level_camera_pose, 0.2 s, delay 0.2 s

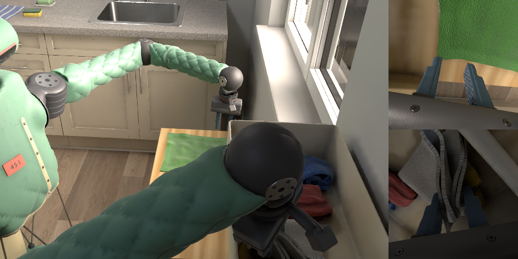R 130 476 411, 21 94 27, -57 34 -75, 28. L 134 862 1296, -7 100 1, -99 -7 12, 33. Camera 933, 1 56 83, 100 -3 0
R532619353521594527443534425028 L533715574493600501401493512033

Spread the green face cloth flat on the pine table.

R531616352521594527443534425052
